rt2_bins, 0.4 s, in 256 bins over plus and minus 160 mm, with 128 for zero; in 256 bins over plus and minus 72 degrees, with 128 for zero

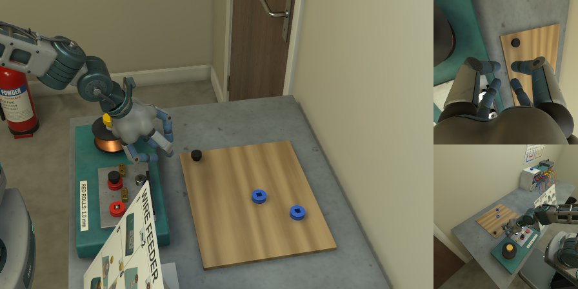R 476 223 115, 48 9 -87, 51 -84 20, 36, tips 0 -28 158, 28 0 157, 0 28 158, -28 0 158. Base. Camera 397 -698 959, 17 72 -67, 98 -21 2

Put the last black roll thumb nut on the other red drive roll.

0 147 136 121 116 123 153 197 128 128 128 128 128 128 128 128 128 128 128 128 128 128 128
